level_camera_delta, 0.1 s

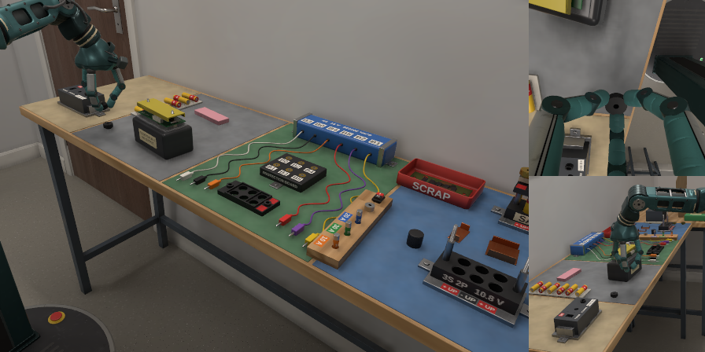R -407 377 1028, -5 100 -2, -88 -5 -48, 19, tips 0 -19 152, 15 9 152, -15 9 152. Base. Camera 1272, 1 49 87, 100 -2 0

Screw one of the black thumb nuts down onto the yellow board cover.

R529459497499493501485t500508496i491494496m509495496 B500500500
